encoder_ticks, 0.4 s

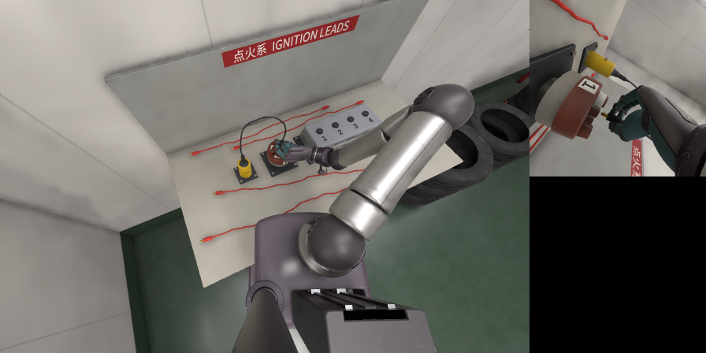R joints 42 68 21 111 -108 -67 -75, 482 77 147, 82 55 -16, -55 83 4, 9, tips 16 33 124, 24 58 126, 6 56 125, -10 43 56, -22 42 51. Torso joints 824. Base. Camera 4 152 838, 43 -1 -90, -2 -100 0
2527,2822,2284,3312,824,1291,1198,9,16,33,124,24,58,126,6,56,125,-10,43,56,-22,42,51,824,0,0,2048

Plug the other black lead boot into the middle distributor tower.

2524,2835,2279,3292,818,1283,1211,0,22,57,115,22,44,120,5,48,121,-10,43,56,-21,42,50,824,0,0,2048
